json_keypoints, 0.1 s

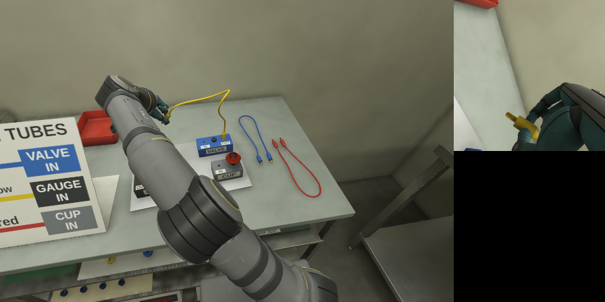R 561 224 163, 12 -48 -87, 99 8 9, 2, tips 15 28 90, 16 48 91, 6 38 52. Base. Head -10 46. Camera 19 146 559, 68 -12 -72, -17 -98 0
{"arm": {"points": [547.0, 282.4, 266.7, 549.7, 223.5, 161.6, 571.9, 225.3, 163.6], "thumb": [15.3, 27.9, 89.9], "index": [15.5, 47.8, 91.4], "middle": [5.6, 37.8, 52.4]}, "base": [0.0, 0.0, 0.000], "head": [-0.176, 0.803]}

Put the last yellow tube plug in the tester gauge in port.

{"arm": {"points": [501.9, 304.2, 249.5, 514.2, 228.6, 156.6, 533.8, 232.1, 158.5], "thumb": [16.8, 43.7, 81.3], "index": [18.5, 32.2, 81.5], "middle": [5.6, 37.9, 52.3]}, "head": [-0.174, 0.802]}
